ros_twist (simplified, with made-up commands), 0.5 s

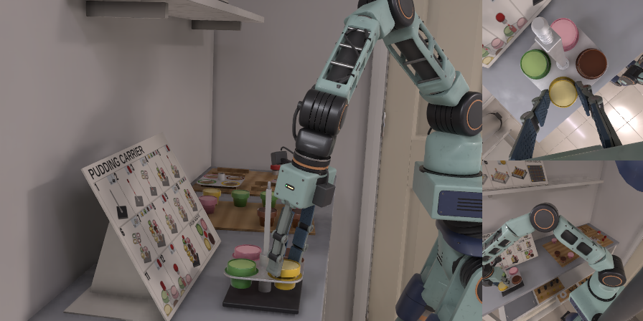R 407 442 96, 18 -11 -98, -52 -85 0, 53. Base. Camera 368 1407 474, 13 -97 -20, -99 -14 3

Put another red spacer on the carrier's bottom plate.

twist: {linear: {x: -0.001, y: -0.002, z: -0.006}, angular: {x: 0.00, y: 0.00, z: 0.00}}
gripper: {position: 0.067}
cmd_vel: {linear: {x: 0.000, y: 0.000}, angular: {z: 0.000}}
